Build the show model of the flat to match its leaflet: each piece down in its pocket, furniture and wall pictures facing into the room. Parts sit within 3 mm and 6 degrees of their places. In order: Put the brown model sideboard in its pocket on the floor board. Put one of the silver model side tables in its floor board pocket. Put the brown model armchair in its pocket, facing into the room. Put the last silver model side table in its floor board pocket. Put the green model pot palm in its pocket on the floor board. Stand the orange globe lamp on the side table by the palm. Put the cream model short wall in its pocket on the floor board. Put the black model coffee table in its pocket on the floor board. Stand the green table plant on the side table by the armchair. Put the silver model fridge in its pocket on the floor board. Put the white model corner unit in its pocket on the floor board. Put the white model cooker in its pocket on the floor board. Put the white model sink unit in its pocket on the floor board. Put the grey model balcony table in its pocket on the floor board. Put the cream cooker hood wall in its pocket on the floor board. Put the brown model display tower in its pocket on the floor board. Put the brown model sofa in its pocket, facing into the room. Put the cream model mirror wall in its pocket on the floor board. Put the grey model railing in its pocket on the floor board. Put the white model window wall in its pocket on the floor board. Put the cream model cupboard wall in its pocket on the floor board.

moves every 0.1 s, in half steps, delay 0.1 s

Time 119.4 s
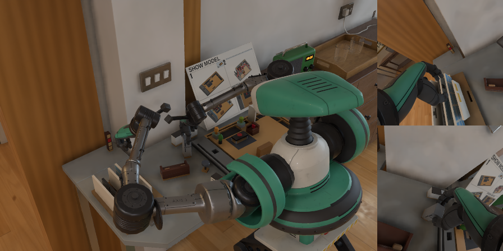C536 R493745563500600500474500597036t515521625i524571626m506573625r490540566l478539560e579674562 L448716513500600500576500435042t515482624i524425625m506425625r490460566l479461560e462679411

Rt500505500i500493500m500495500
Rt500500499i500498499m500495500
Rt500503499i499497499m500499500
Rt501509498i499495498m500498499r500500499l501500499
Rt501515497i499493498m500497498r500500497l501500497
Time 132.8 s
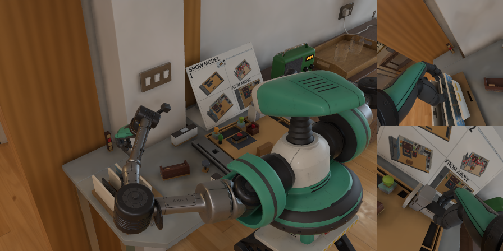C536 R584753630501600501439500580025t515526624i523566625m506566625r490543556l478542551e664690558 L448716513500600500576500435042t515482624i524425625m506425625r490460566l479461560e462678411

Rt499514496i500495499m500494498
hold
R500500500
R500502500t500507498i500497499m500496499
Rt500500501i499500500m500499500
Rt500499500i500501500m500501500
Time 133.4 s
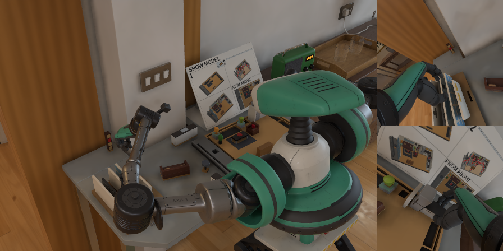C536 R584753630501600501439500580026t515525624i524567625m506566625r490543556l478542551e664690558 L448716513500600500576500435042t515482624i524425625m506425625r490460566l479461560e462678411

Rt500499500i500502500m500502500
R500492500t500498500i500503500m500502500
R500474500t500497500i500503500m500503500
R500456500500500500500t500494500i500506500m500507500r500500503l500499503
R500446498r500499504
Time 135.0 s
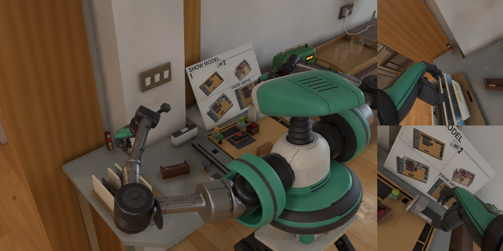C536 R581733625501600501435500576048t515515624i523578625m506578625r490541566l478540559e666688557 L448716513500600500576500435042t515482624i524425625m506425625r490460566l479461560e462678411

R447504402498458500500
R445516400498456500500
R447518398498456500500
R447516398498458500500
R447516398498458500500
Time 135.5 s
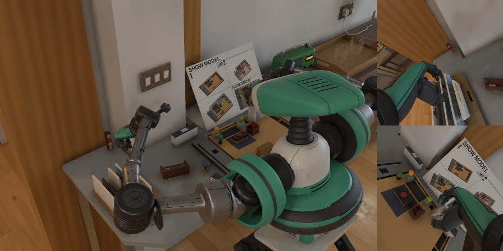C536 R568733601501600501412500548048t515515624i523579625m506578625r490541566l479540559e667688556 L448716513500600500576500435042t515482624i524425625m506425625r490460566l479461560e462678411

R445518398498458500500
R445516400498456502500e478492520
R447516400498456502500e472486525
R447514400500458502500e466488525
R447518398500458500500
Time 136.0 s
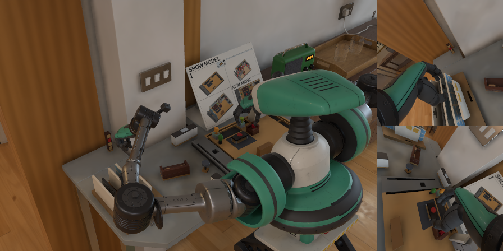C536 R555737575500600501401500512048t515515624i523579625m506578625r490541566l479540559e662687560 L448716513500600501576501435042t515482624i524425625m506425625r490460566l479461560e462678411

R447516398498458500500
R447516400498458500500
R447516400498458500500
R447516400498458502500e421492533
R447516400498458502500
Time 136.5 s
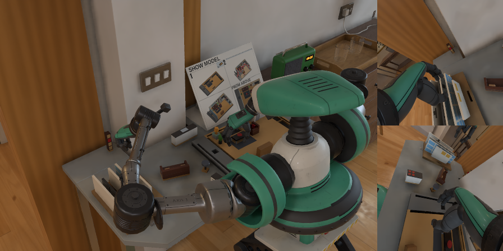C536 R542741549500600500403501475048t515515624i523579625m506578625r490541566l479540559e647686569 L448716513500600500576501435042t515482624i524425625m506425625r490460566l479461560e462678411

R447514400500458502500
R447514402500460500500
R452514408498462500500
R459512421498466502500e412502506
R466510437498472502500
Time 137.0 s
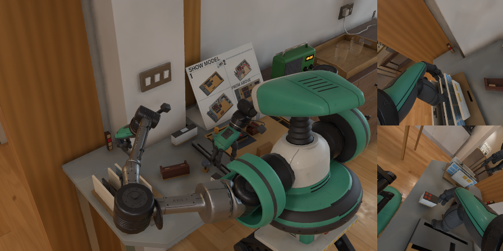C536 R529745524501600500418501442048t515515624i523579625m506578625r490541566l479540559e622686574 L448716513500600500576500435042t515482624i524425625m506425625r490460566l479461560e462678411

R478506458500482502500
R490502479
hold
hold
hold
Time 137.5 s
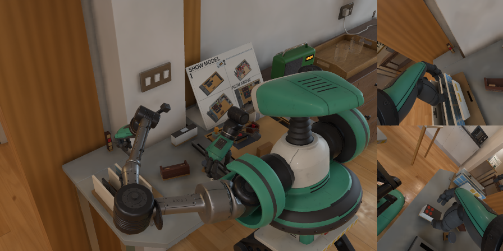C536 R524747514500600500427500431048t515515624i523579625m506578625r490541566l479540559e611686574 L448716513500600500576500435042t515482624i524425625m506425625r490460566l479461560e462679411

hold
R500520500t500503500i500498500m500497500
R500540502t500506500i500495500m500495500
R500546502
R500538500500498500500t500505500i500496500m500495500
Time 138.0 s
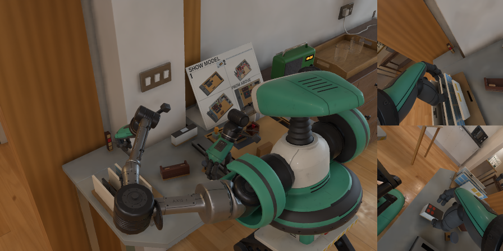C536 R524751514499600500427499431044t515517625i523577625m506576625r490541566l479540559e611688574 L448716513500600500576500435042t515482624i524425625m506425625r490460566l479461560e462679411

R500522498t500504500i500496500m500495500
R502508500t500504500i500496500m500495500
Rt500504500i500496500m500495500
Rt500505500i500496500m500495500
Rt500505500i500496500m500495500
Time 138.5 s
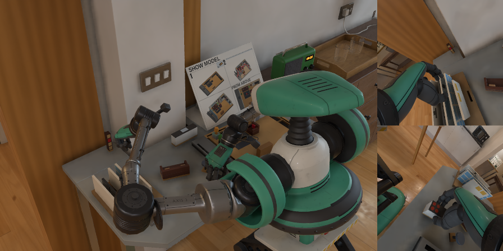C536 R524756514499600500428499431030t515524625i523570625m506569625r490541566l479540559e611690574 L448716513500600500576500435042t515482624i524425625m506425625r490460566l479461560e462679411

Rt499500500i500496500m501500500
Rt500503499i501500500m500498499
Rt500509497i500498499m500496498r500500498l500500499
R500496502t501515496i499496499m499493498r500500497l500500497
R505476508t501516496i499494498m500492497
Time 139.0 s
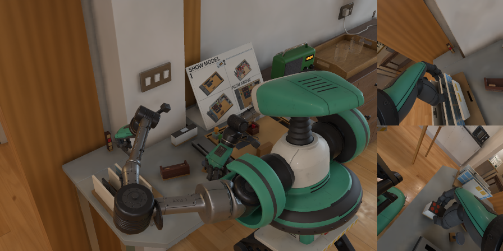C536 R524756514499600500428499431026t515526624i524568625m506567625r490541565l479540559e611690574 L448716513500600500576500435042t515482624i524425625m506425625r490460566l479461560e462679411

R514456521500502500500r500500497e528476502
R532444543502502498500r500500497l501501498
R548444566504502498500t501514497i499494499l501501498
R557454583504502498500r500500497l501501498
R562464591504504498500l500500498
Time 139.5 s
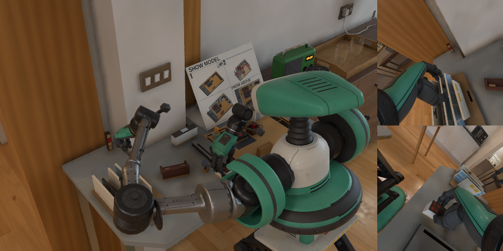C536 R529746523500600501427501432025t515527624i524567625m507567625r490541561l479540555e621686575 L448716513500600501576500435042t515482624i524425625m506425625r490460566l479461560e462679411

R564472593504504498500e593496482
R564474593504502498500r500501497l500500498e582492477
R564476595504502496500
R566478595504504496500
R566486595504504496500r500501498l500501499
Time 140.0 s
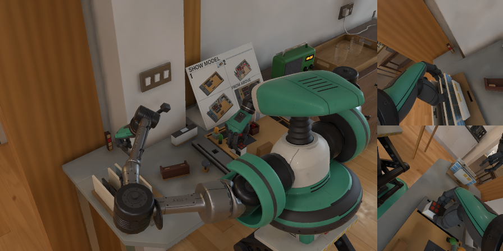C536 R545738547501600505425504434025t516527624i524568625m507567625r490541558l479541552e644685570 L448716513500600501576501435042t515482624i524425625m506425625r490460566l479461560e462678411

R566488595506504495500
R567488597
R567490597504502498500
R567494597506504497500
R566496595506504495500
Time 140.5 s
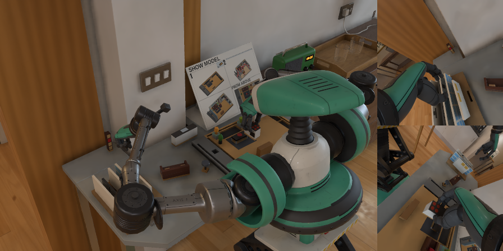C536 R563735574503600508423508437025t516527624i524568625m507567625r490542556l478542551e659687562 L448716513500600500576500435042t515482624i524425625m506425625r490460566l479461560e462678411

R566500595506504495500
R565502597
R565504597504504498500
R564506595506504495500
R564512593506504495500e496494504
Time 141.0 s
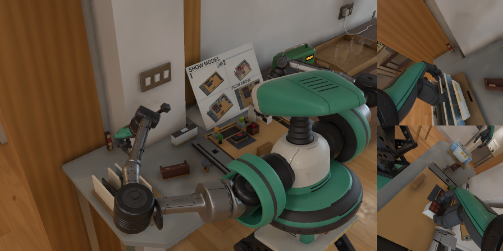C536 R578735596506599511421511440025t516527624i524568625m507567625r490542556l478542551e661688561 L448716513500600500576500435042t515482624i524425625m506425625r490460566l479461560e462678411

R564518591506502495500
R557524583506502497500
R546536568504502498500
R530542546
R518542525502502498500
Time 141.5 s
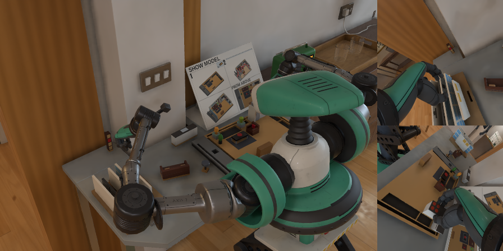C536 R595742619509598515420516442025t516527624i524568625m507567625r490542556l478542551e657688563 L448716513500600500576501435042t515482624i524425625m506425625r490460566l479461560e462679411

R507526509
hold
hold
hold
hold
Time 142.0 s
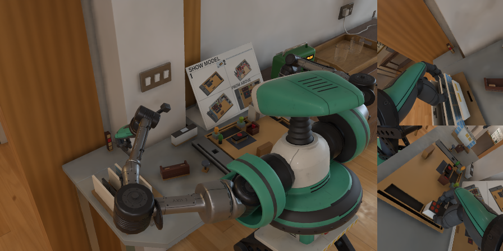C536 R596747621510598516420517443025t516527624i524568625m507567625r490542556l478542551e657689564 L448716513500600500576500435042t515482624i524425625m506425625r490460566l479461560e462679411

R498510504502498502500
R497522506
R498522504500498502500
R498512500
R497506492
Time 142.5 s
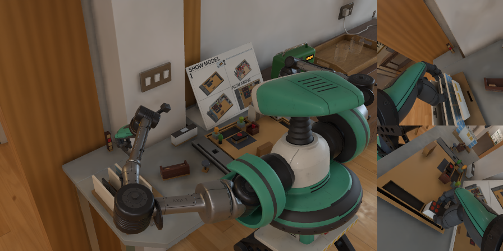C536 R596750622508598516420516442025t516527624i524568625m507567625r490542556l478542551e656690564 L448716513500600500576500435042t515482624i524425625m506425625r490460566l479461560e462679411

R497502488
R501502494494500505500
R504502504487500509500
R505504508483500512500
R505504510481500510500
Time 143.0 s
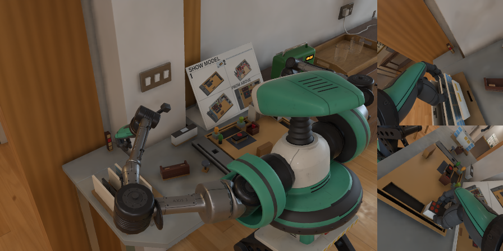C536 R596751621505599511420510441025t515527624i524567625m507567625r490542556l478542551e656690564 L448716513500600500576501435042t515482624i524425625m506425625r490460566l479461560e462678411

R505506508483500510500
R503506508487498507500
R503506506
R501504506500500500500
hold
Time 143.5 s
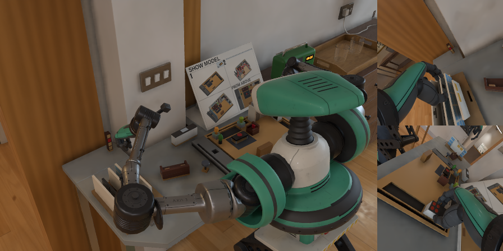C536 R597753623499600500420499440025t516527624i523567625m507567625r490542556l478542551e650692567 L448716513500600500576500435042t515482624i524425625m506425625r490460566l479461560e462679411

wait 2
R500500500t501511497i500495499m499494498r500501500
R500502500t500504499i500498499m500498499
R500500500t500499500i500501500m500501500r500499500
R500496500t500499500i500502500r500499500
R500484500t500498500i500502500m500502500
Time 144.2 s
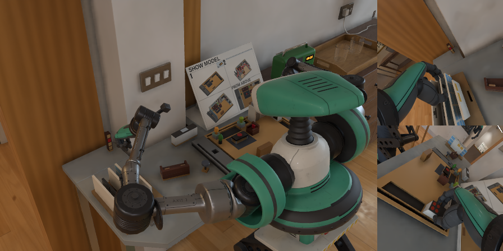C536 R597753623499600501419500441028t516525625i524568625m507568625r490542556l478542551e650692567 L448716513500600500576500435042t515482624i524425625m506425625r490460566l479461560e462679411

R500468500t500498500i500503500m500502500
R500452498t500494500i500505500m500506500r500500501l500499501
R500448498t500494500i500505500m500506500r500498503l500500503e506480495
R502464500r500499506l500499503
Rr500499504l501498506
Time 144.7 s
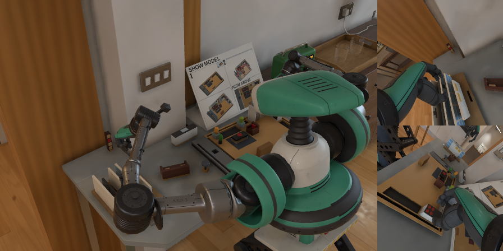C536 R597743623499600501419500441041t515519625i524575625m507575625r490540559l478541554e651689567 L448716513500600500576501435042t515482624i524425625m506425625r490460566l479461560e462678411

R500500500r500500503
Rr500500502l500500503
R498496500t500499500i500501500m500501500r500500502l500500502
R494474497500502500500r500500502
R481454494500508500500r500500502
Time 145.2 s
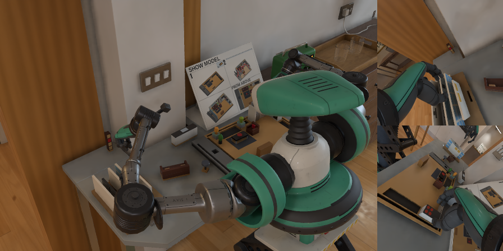C536 R596743624499600501419500441043t515518625i524575625m507576625r490540563l478539558e651689567 L448716513500600500576500435042t515482624i524425625m506425625r490460566l479461560e462678411

R448450484500520500500r500500502
R418462475500534500500
R397478467500542500500
R391490465500546500500
R388496464500546500500e496492502
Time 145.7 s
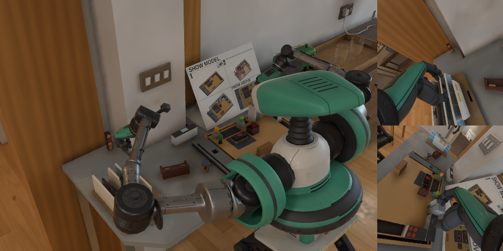C536 R579733618500600501407500463043t515517625i524576625m507576625r490540565l479539559e653687566 L448716513500600500576500435042t515482624i524425625m506425625r490460566l479461560e462678411

R387500466500546500500e488490505
R387504466500546502500e479490510
R386508464500546502500e467488515
R388510464500546502500
R389514466502546500500
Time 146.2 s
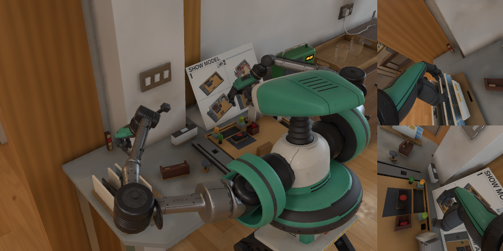C536 R550734609500600501400500502043t515517625i524576625m507576625r490540565l479539559e648684568 L448716513500600500576500435042t515482624i524425625m506425625r490460566l479461560e462678411

R389518466502546500500
R387520466502546500500
R389520466500546502500e409478518
R389522466500546502500
R391526465502546502500
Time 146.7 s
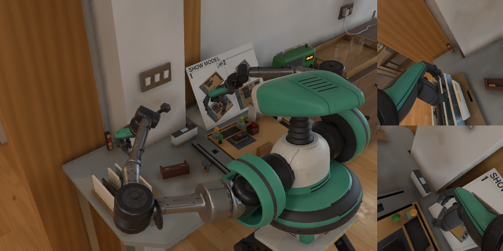C536 R519739599500600500410500544043t515517625i524576625m507576625r490540565l479539559e624679574 L448716513500600500576500435042t515482624i524425625m506425625r490460566l479461560e462679411

R391528465502544500500
R397530469502542500500
R405528472502540500500e386506482
R422524475502534500500e402504476
R438518481502526502500e422504477
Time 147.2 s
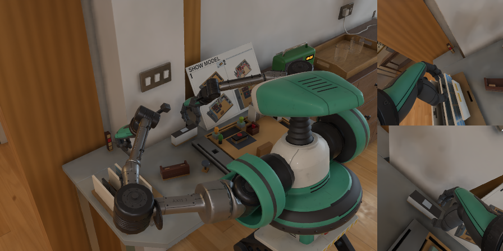C536 R496745592500600500429501570043t515517625i524576625m507576625r490540565l479539559e601680572 L448716513500600500576500435042t515482624i524425625m506425625r490460566l479461560e462679411

R467512489
R490506497
hold
R500498500500500500500
hold
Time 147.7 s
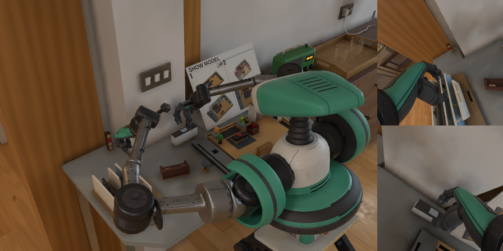C536 R490747590500600500435500576043t515517625i524576625m507576625r490540565l479539559e591680569 L448716513500600500576500435042t515482624i524425625m506425625r490460566l479461560e462679411

hold
R502520502500502500500
R502540502
R502548500
R500538500
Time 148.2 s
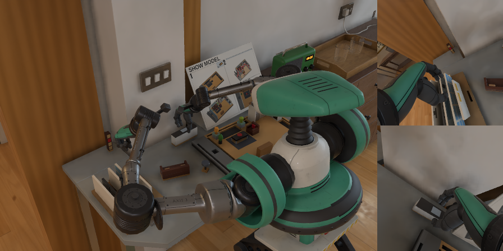C536 R491754590500600500435500576043t515517625i524576625m507576625r490540565l479539559e590684569 L448716513500600500576500435042t515482624i524425625m506425625r490460566l479461560e462679411

R500522500
hold
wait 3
Rt500503500i500498500m500497500
Rt500505500i500496500m500495500
Rt500505500i500496500m500495500
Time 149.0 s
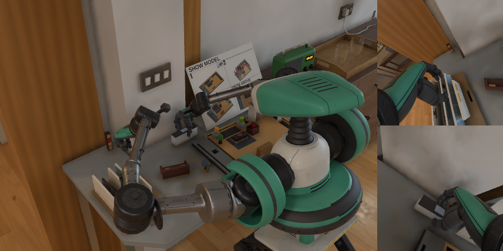C536 R490757590500600500435500576041t515519625i524575625m507575625r490540565l479539559e590685569 L448716513500600500576500435042t515482624i524425625m506425625r490460566l479461560e462679411

Rt500505500i500496500m500495500
Rt500504500i500496500m500495500
Rt500504500i500496500m500495500
Rt500505500i500496500m500495500
Rt499500500i500496501m500499500
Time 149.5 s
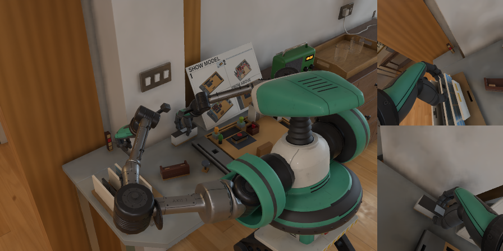C536 R490757590500600500435500576029t515524625i524569625m507568625r490540565l479539559e590685569 L448716513500600500576500435042t515482624i524425625m506425625r490460566l479461560e462679411

Ri500496500
Rt500505499i500499500m500497499
Rt501512497i499498498m499495498r500500499l500500499
Rt501517496i499496499m499492498r500500497l501500497
Rt501517496i499494498m499492497
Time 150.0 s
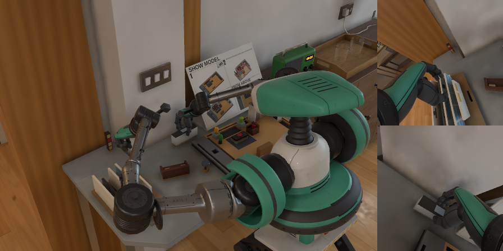C536 R490756590500600500435500576027t515525625i524567625m507566626r490540565l479539559e590685569 L448716513500600500576500435042t515482624i524425625m506425625r490460566l479461560e462679411

Rr500500497
Rt501515496r500500497l500500498
Rl500500498
Rm500492497r500500497l500501498
R502494500
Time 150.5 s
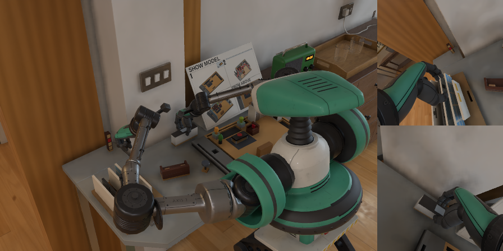C536 R490757590500600500435500576025t515526624i523567625m506566625r491540560l479539555e590685569 L448716513500600500576500435042t515482624i524425625m506425625r490460566l479461560e462679411

R502474500r500501497l500501498
R508446499500498500500
R524422502500490500500e537458509
R549414506500482498500r499501499l500501498
R577426507498472496500 L502498500
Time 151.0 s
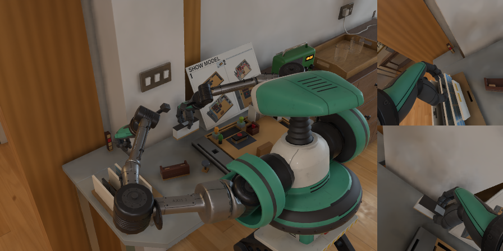C536 R494745590500600500432500574025t515526624i524567625m506566625r491541557l479541552e593681570 L447716513500600500576500435042t515482624i524425625m506425625r490460566l479461560e462678411

R599448509498466496500
R609462511498460496500r500501499
R613468510497460494500e621494502
R613470508497458494500
R613472508497458494500
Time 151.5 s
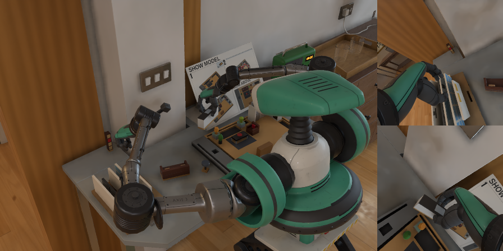C536 R519733593503600500413503550025t515526624i524567625m506566625r490542556l478541551e621676573 L448716513500600500576500435042t515482624i524425625m506425625r490460566l479461560e462678411

R613476510497458494500
R613476512497458494500
R613480510497458494500
R615484508499458494500
R615486510499458494500
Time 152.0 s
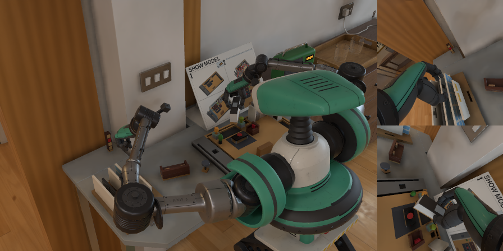C536 R548728596507600502402507516025t515526624i524567625m506566625r490542556l478541551e646680568 L448716513500600500576500435042t515482624i524425625m506425625r490460566l479461560e462678411

R617486510499458494500
R617490510499458494500
R617492510499458494500
R615496510499458494500
R617498510501458494500
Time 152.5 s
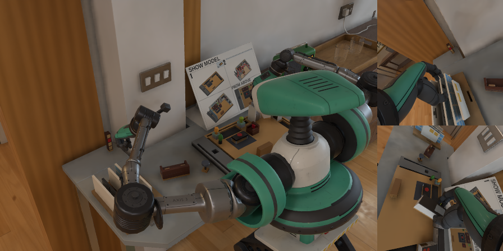C536 R577725599510599507403511480025t515526624i524567625m506566625r490542556l478541551e663685559 L448716513500600500576500435042t515482624i524425625m506425625r490460566l479461560e462678411

R617500510502458496500
R615506508502458496500
R603532507502462496500
R585558507502470496500e520518474
R553580505500482496500e513516483
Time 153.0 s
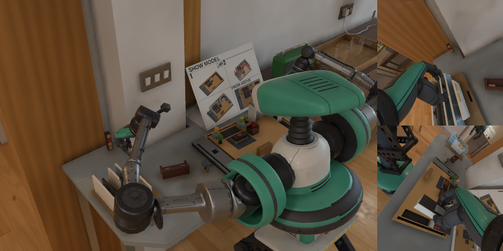C536 R605729601510599513416515449025t515526624i524567625m506566625r490542556l478541551e672688550 L448716513500600500576500435042t515482624i524425625m506425625r490460566l479461560e462678411

R524584502500490496500t500514496r500501500e505512492
R506570501e502504496
R502554498e498502500
R500528498e498500500
Re498500500
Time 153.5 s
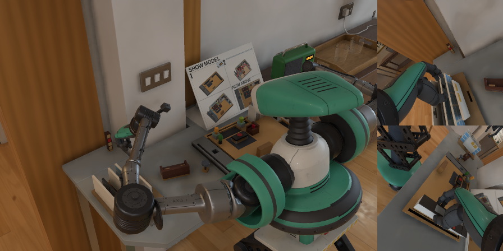C536 R610747602511598513419517443025t515526624i524567625m506566625r490543556l478541551e674691548 L448716513500600500576500435042t515482624i524425625m506425625r490460566l479461560e462679411

R500500500
hold
R500500500
R498508504500500504500
R497518506501500506500
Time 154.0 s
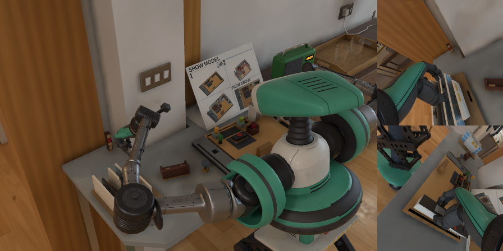C536 R610747602511598514419517443025t515526624i524567625m506566625r490543556l478541551e674691548 L448716513500600500576500435042t515482624i524425625m506425625r490460566l479461560e462679411

R498518504
R498512500
R497506494
R499502490500500502500
R506504495489500509500
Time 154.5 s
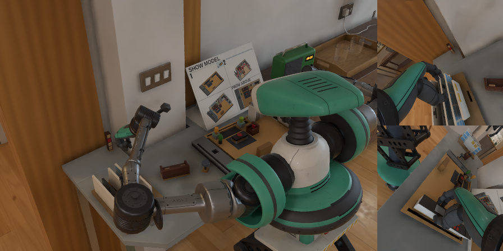C536 R609751602509599514419515443025t515526624i524567625m506566625r490543556l478541551e674691548 L448716513500600500576500435042t515482624i524425625m506425625r490460566l479461560e462679411

R510506505479500518500
R509510511479500518500
R507510509485500513500
R503506508
R500502504500500500500
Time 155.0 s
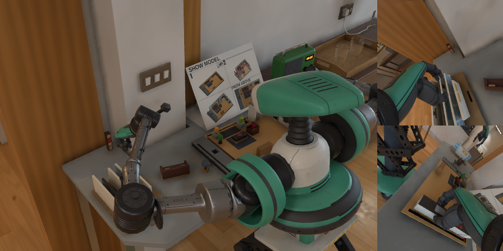C536 R611753603497600501418498443025t514526624i523566625m506566625r490543556l478541551e673691550 L448716513500600500576500435042t515482624i524425625m506425625r490460566l479461560e462679411

hold
hold
hold
R500500500t501511498i499496499m500494498
R500502500t500504500i500499500m500498500
R500500500t500499500i500501500m500501500
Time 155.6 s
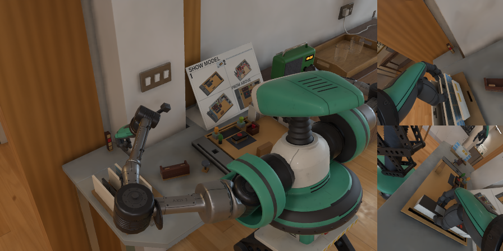C536 R610753604498600501418499443026t515525624i523566625m506566626r490543556l478541551e672691551 L448716513500600500576500435042t515482624i524425625m506425625r490460566l479461560e462679411

R502496500t500499500i500501500m500501500
R502484500t500498500i500502500m500502500
R500468500t500498500i500502500m500502500
R500452500t500495500i500506500m500507500r500499501l500499501
R500446500i500506500r500500503l501497503
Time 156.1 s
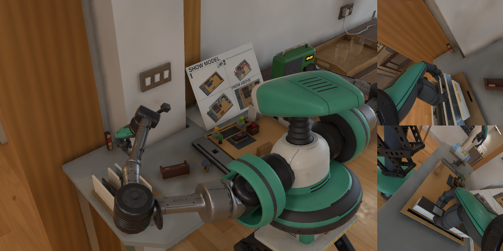C536 R610748604498600502418499443033t514522625i523570625m506570626r490543556l478541551e673691550 L448716513500600500576500435042t515482624i524425625m506425625r490460566l479461560e462679411

R500462500r500499504l500498505
Rr500497504
Rr500498506l500500502
Rt501499500l500501503
R498500496t501498500i500502500m500502499
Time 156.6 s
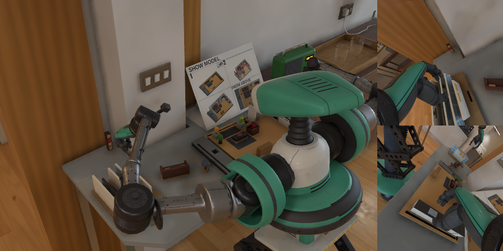C536 R610743604498600501418499443041t514519625i523575625m506575626r490540563l478539556e673690550 L448716513500600500576500435042t515482624i524425625m506425625r490460566l479461560e462679411

R479502486500496500500t500494500i500506500m500506499r500500502l500500503
R455502472500492500500t500494500i500506500m500506500
R428504456500488498500
R413506445500488498500l501500501
R404506438500486500500
